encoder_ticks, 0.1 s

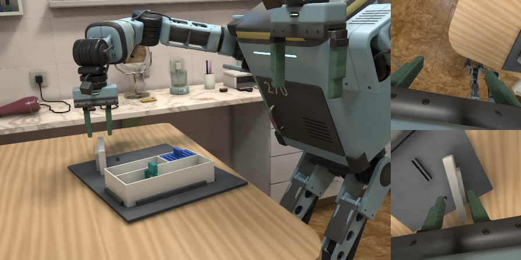R joints 132 26 -112 74 -73 80 -29, 607 -186 953, 0 0 -100, 95 -30 0, 40. L joints 3 124 37 98 121 -94 27, 452 405 1133, 0 0 -100, 0 -100 0, 110. Torso joints 403. Base. Camera 926 882 1252, -48 -83 -27, -86 51 -4
3553,2348,777,2893,1219,2958,1719,40,2079,3453,2473,3162,3427,982,2351,110,403,0,0,2048

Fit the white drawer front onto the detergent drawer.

3541,2347,774,2894,1212,2947,1721,40,2078,3454,2474,3162,3427,982,2351,110,403,0,0,2048
